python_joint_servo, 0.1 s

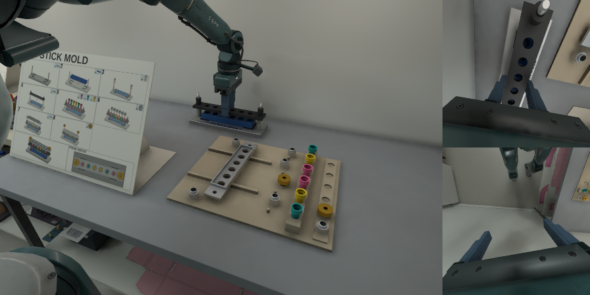R joints -39 137 81 112 -46 100 -110, 317 -154 492, 0 0 -100, 0 100 0, 110. L joints 30 89 -79 48 -54 56 -72, 202 753 60, -1 1 -100, -32 -95 0, 40. Torso joints 492. Base. Camera 246 -42 425, -7 84 -54, 100 8 0
right.servo_j([-0.687, 2.397, 1.420, 1.950, -0.799, 1.753, -1.912])
right.gripper.move(0.110)
left.servo_j([0.524, 1.552, -1.377, 0.830, -0.943, 0.974, -1.249])
left.gripper.move(0.040)
torso.move(0.492)
base.move(0.000, 0.000, 0.000)

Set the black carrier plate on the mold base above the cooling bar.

right.servo_j([-0.687, 2.398, 1.420, 1.950, -0.799, 1.753, -1.912])
left.servo_j([0.517, 1.556, -1.383, 0.851, -0.939, 0.959, -1.256])
left.gripper.move(0.029)
